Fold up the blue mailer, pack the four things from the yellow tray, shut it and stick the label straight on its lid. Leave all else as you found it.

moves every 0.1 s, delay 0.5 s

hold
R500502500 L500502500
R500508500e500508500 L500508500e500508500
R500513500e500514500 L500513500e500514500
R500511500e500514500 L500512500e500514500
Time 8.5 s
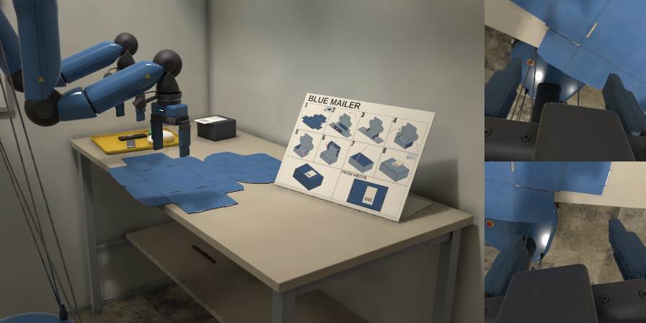C517 R454604614500600500575500434094e380568595 L411599700500600500575500434094e337562677

R500504500
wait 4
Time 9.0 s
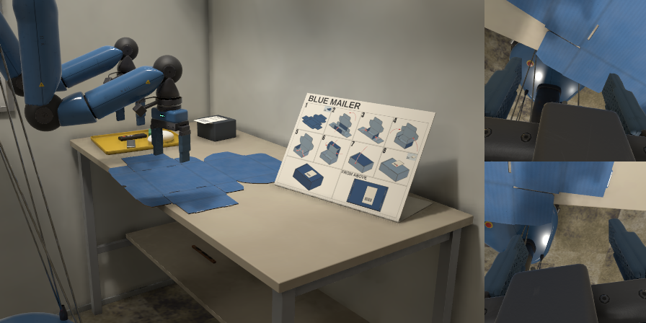C517 R454608614500600500575500434094e380571595 L411604700500600500575500434094e337565677

B500500499
B502498491
B505496475
B507493459
B509491447
B511489438
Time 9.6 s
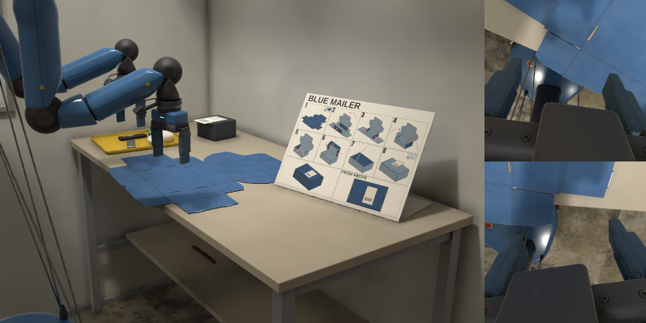C517 R454608614500600500575500434094e380573595 L411604700500600500575500434094e337566677

B512489435
B511489438
B509490446
B507493458
L498499500 B504496474
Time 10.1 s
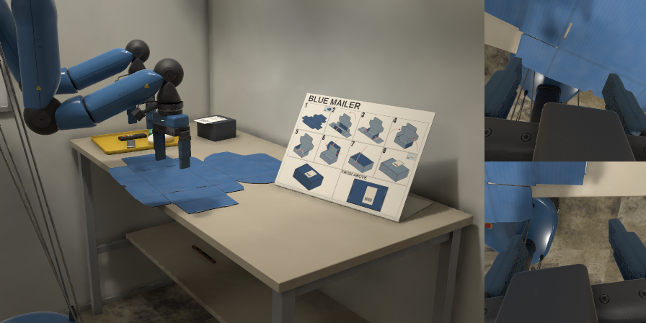C517 R457608597500600500565500424094e381573587 L426604689500600500565500424094e353566676

hold
hold
hold
hold
hold
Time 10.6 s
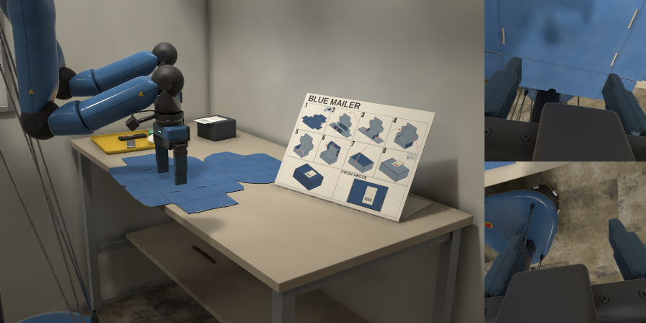C517 R458609573500600500549500413094e381573579 L446604668500600500549500413094e369566671

hold
hold
hold
hold
R509504520501500500460 L499506520499500499460
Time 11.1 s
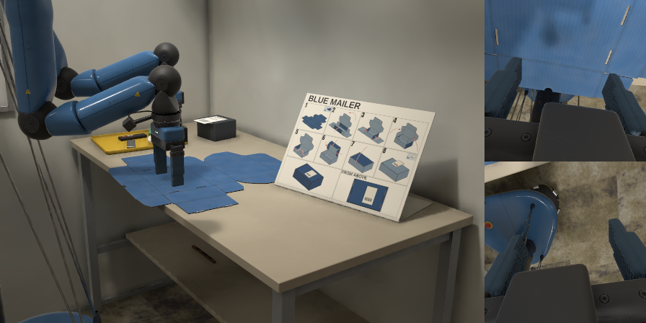C517 R457608572500600500548500412094e381573579 L446604668500600500548500412094e369566671

R520509540503500500460 L500513539498500497460
R523510547503500500460 L500516546498500497460
R523510547503500500500 L500516547499500497500
R523510548504500499460 L500515546499500497460
R523510547504500499463 L500515545499500496466
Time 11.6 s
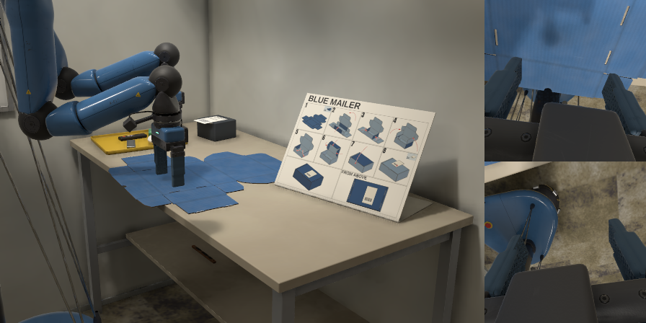C517 R458608572500600500548500412094e381573579 L447604668500600500548500413094e369566671

R523510546504500500500 L500514545499499496500
R523509546504500500500 L499515545499499497500
R523509547504501499500 L500515545499500497500
R524510548503501499500 L500515545499500497500
R524510547503500500500 L500514545498500496500
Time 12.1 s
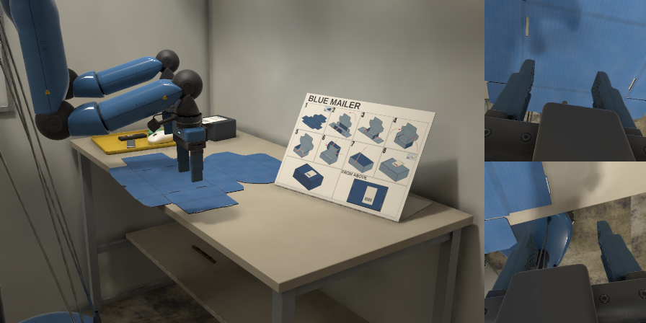C517 R471615599500600505548505413055e395573580 L447613694506600496548494413053e366567680

R523509547504500500500 L499513542
R523509547504500499500 L500508526500500498500
R521509543504500499500 L500502509
R513505526
hold
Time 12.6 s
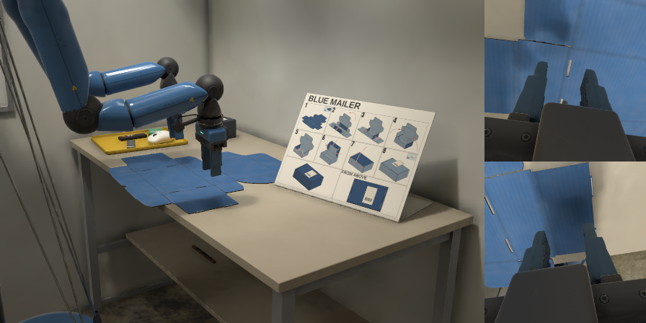C517 R483620624500599511548509413040e411569589 L446622718512599493548488413040e367565689

R501499500
hold
hold
L500500500
R501508501499500501500 L502508500499500501500
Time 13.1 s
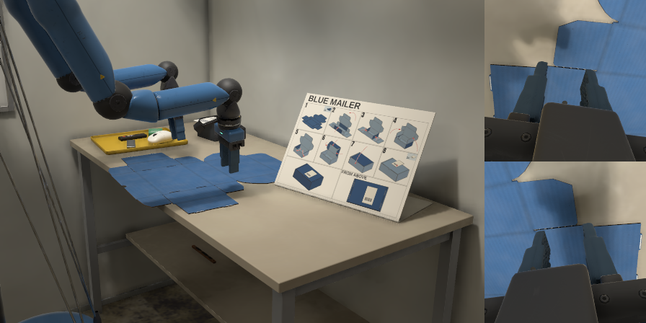C517 R493625644500599516548514413040e422564597 L446625728514599492548486413040e369564693

R503523503498499503500 L504523501498500504500
R504533504497499505500 L505533501497501505500
R505534505498499505500 L506534501497501504500
R503528504498500503500 L505528501498500503500
R500520502499500501500 L502520500
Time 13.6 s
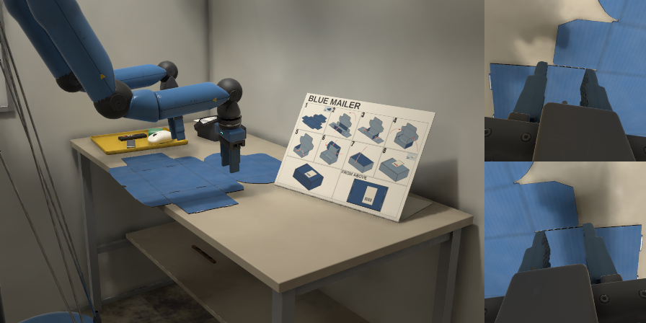C517 R493624644501599516548514413040e422564597 L446624728514599492548486413040e368564692

R498511502 L500511497
R496506506 L502507493
R494506509 L504507490
R493506512 L505507487
R493506511 L505507487498500500500
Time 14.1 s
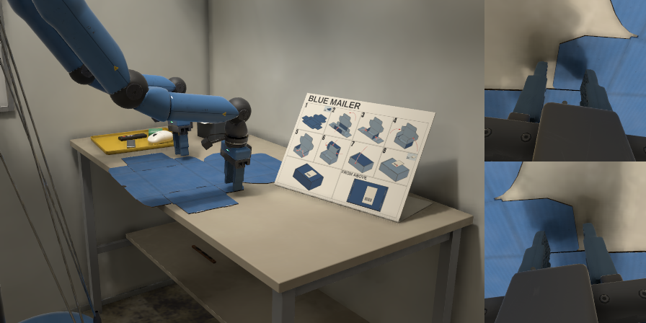C517 R495641646493599512548514413040e432557603 L449641729507599487548486414040e379557698

L504506490
R496503506 L503504492
R496499506 L503500492
R495493507 L503493491
R495485509 L504486490
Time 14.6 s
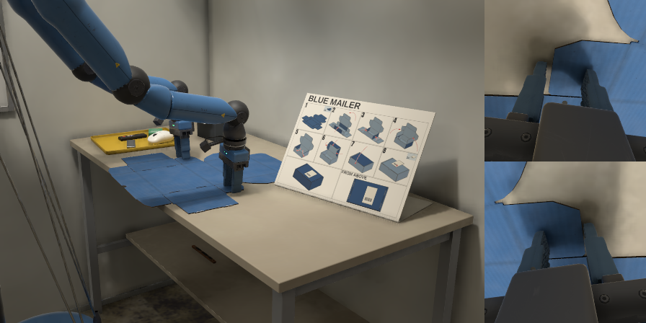C517 R493641648495599510548511413042e432557605 L450641726506599490548488413042e380557697

R492478512 L506478486
R488474517 L509475481
R485476524 L512476475497501499507
R482482529 L515481469
R480490533 L518489464
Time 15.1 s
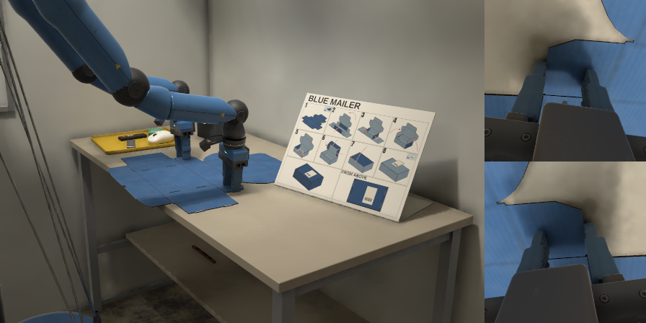C517 R493641648495599509548511413043e430558604 L450641726505599490548489413043e379558696

R478500536 L519500461
R478512537 L519512462
R480524533 L517525466
R485535525 L512535474497500500500
R490543515 L507543484
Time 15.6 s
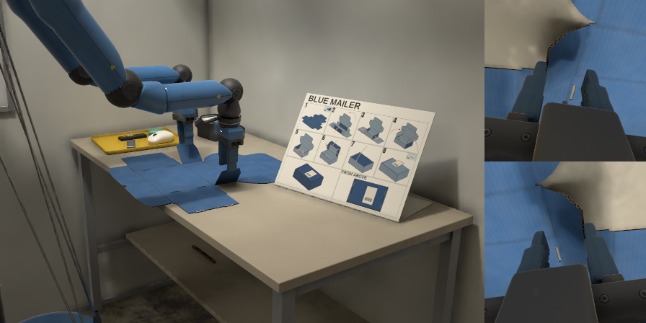C517 R490626656496599510548510413042e427559606 L454626719505600492548490413042e379559692

R495542508 L505542492
R499525507 L506525495
R497515502 L499515496
R497497498500500500500 L498498498500500499500
hold
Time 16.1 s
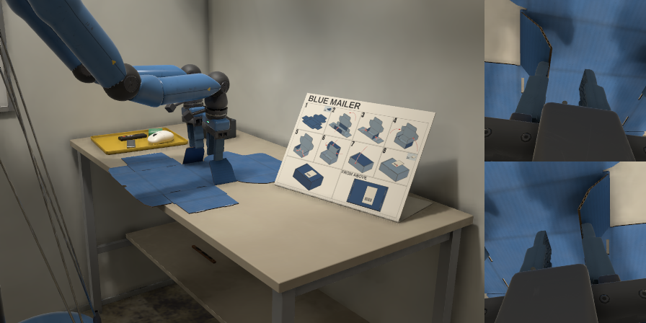C517 R479627673495599511548512413040e426556614 L464626701507599489548488413041e385556687

hold
R502502501
hold
L499499500
hold
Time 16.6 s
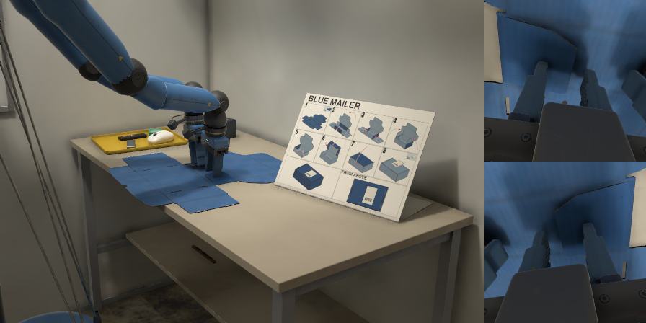C517 R477638675493599511548513413040e427554617 L465638698507599488548487413040e388555687

hold
hold
hold
hold
hold
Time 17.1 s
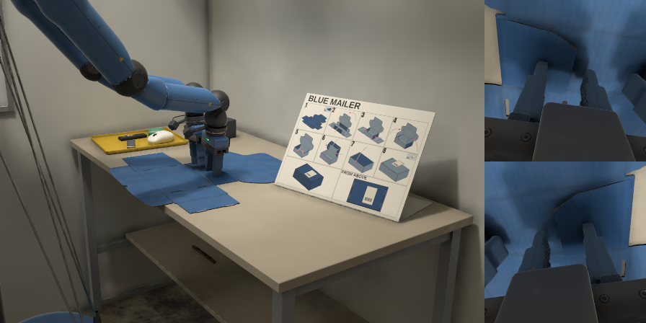C517 R478639676493599511548513413040e428554617 L466638699506599488548486413040e388555687

R500502500501500499500 L500502500
R500504501 L500505499
R500505501 L500506499
R500505501501500500500 L500506499
hold
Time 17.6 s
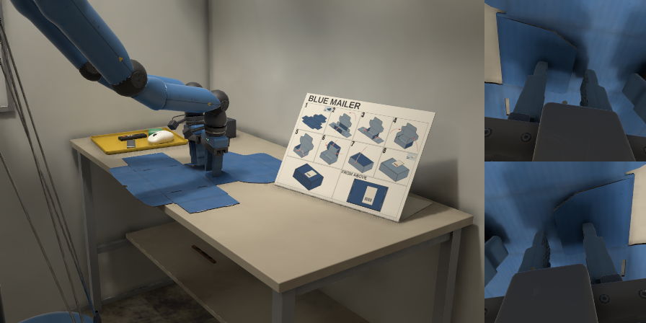C517 R478639676493599511548513413040e427554617 L465638699506599488548486413040e388555687

hold
L500506498
hold
hold
hold
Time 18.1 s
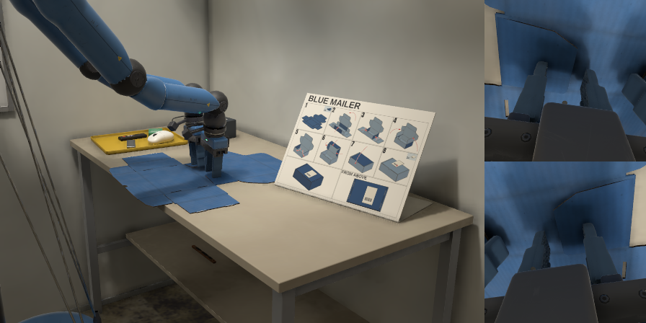C517 R478639676494599512548514413040e428554617 L465639698507599489548487413041e389554687

hold
R505486494 L497487508
R511468486 L492468516
R511459478502500498500 L487458521500500498500
R505460472502500497500 L479460520501499497500
R497467465502501497500 L470467516502499496500
R490477462502501497500 L462477512502500497500
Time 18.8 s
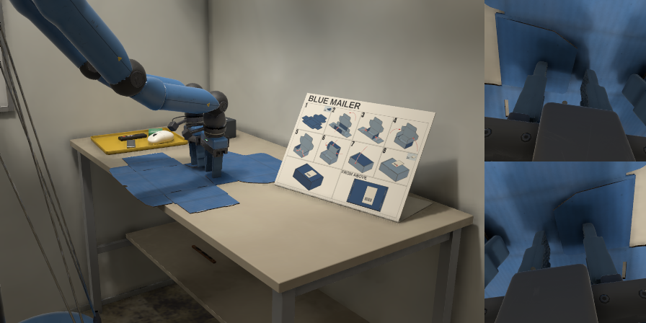C517 R478639675494599512548513413040e428554617 L465639699506599489548487413040e389554687

R481494461500500499500 L457494505
R474508462 L454508498499500501500
R471514462499500502500 L452514495
R469514462499500502500 L452514494499500502500
R469514462499500502500 L451514494
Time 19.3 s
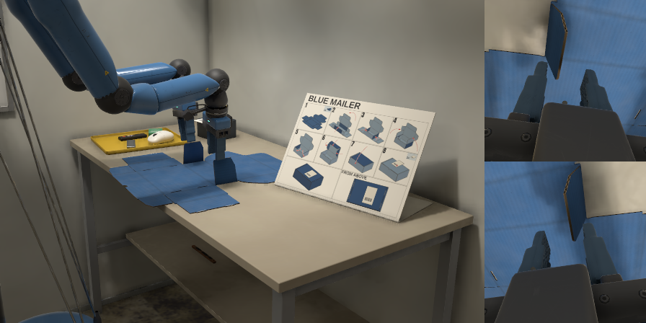C517 R481619661498599516548515413040e420563605 L454620709511599491548486413040e375563687

R469514462 L452513493499500502500
R470514463498499501500 L452514494
R471515464498499502500 L453515494499501502500
R472516466 L456516494
R474517471499500501500 L462517494500500502500
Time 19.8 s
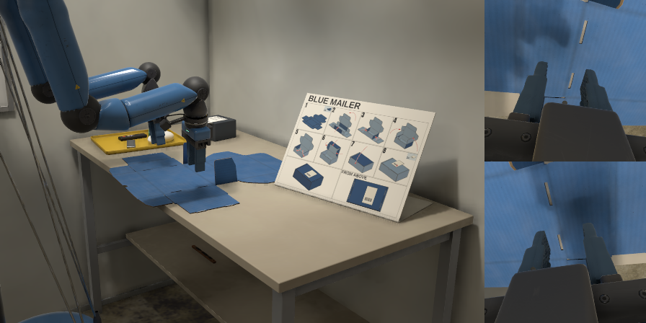C517 R466624640497599515548515413040e403571589 L429624707510599490548486414040e353571681

R482518483499500501500 L476518493
R490519496 L491519494
R494520502 L499520494
R496519504 L501519494
R496511506 L502511493
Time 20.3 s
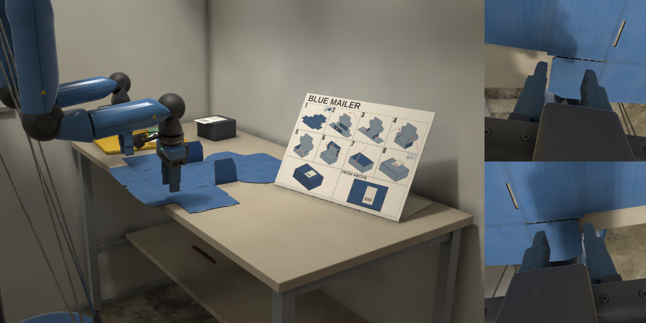C517 R450632620494599513548514414040e384573577 L404632704507599488548486413040e332573671

R495504508 L504504492
R493504510 L506504489
R493504511 L506504488
R495503508 L505504491
R496503507 L504503493
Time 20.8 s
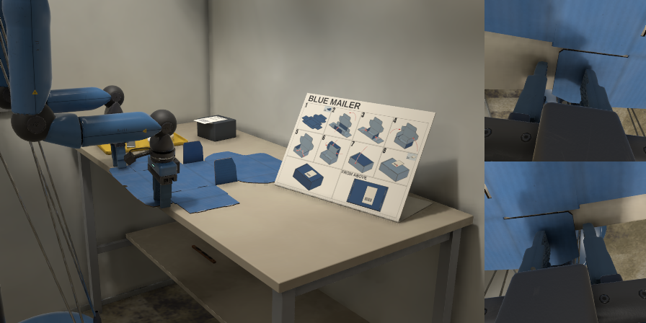C517 R445641619494599512548514413041e379573574 L399641701506599489548487413041e327573668

R496499507 L504499493
R496495507 L504495493
R496488509504500502507 L505488492496500498507
R495482511 L506482490
R492477515 L508477485
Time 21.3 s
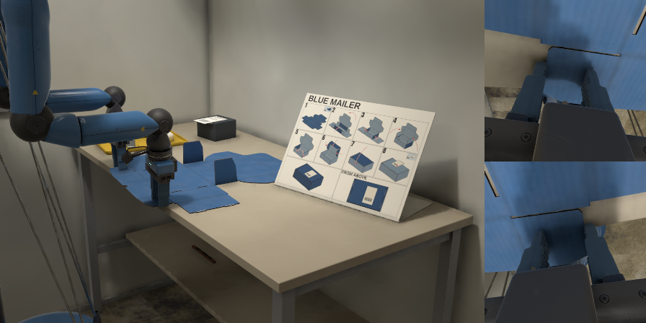C517 R444642621496599510548511413043e379573574 L401642698505600491549490413043e327573669

R489475520 L511475479
R485478527 L515478473
R483484532 L517484469
R480493536 L520494465
R479503538 L521504463
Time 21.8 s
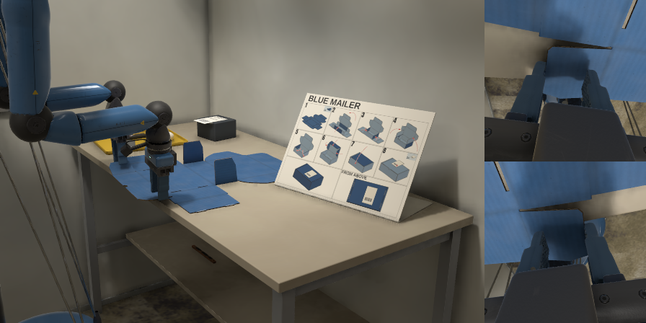C517 R443635622496599510548510413043e379573573 L401635698505600492549490413044e326573669

R481517535 L520517464
R484528530 L517528470
R489539521 L512539480
R494544511 L507544490
R498526509 L507526493
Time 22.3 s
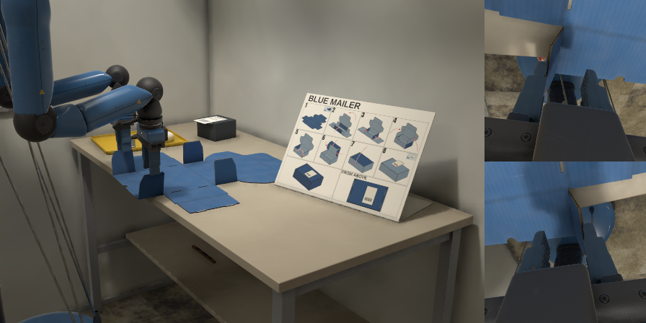C517 R434622638496599511548512413040e383573574 L410622682506599491549489414040e329573672

R498512504 L502512496
R497506500 L498506498
R498505500 L498505499
R499505500 L500505499
R501505501 L501505500
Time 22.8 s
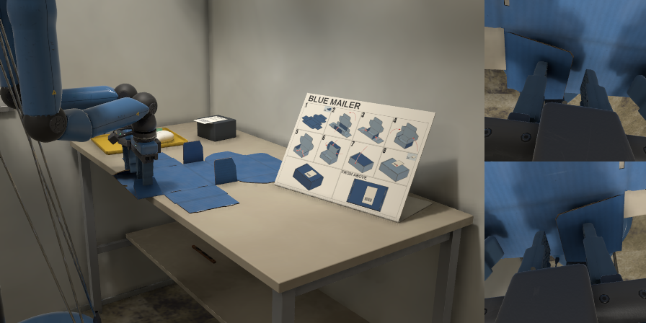C517 R429637648494599512548513413040e385574576 L416637672505599488549487414040e332574673

L501506500
R500505501
R500505501500500501500
hold
hold
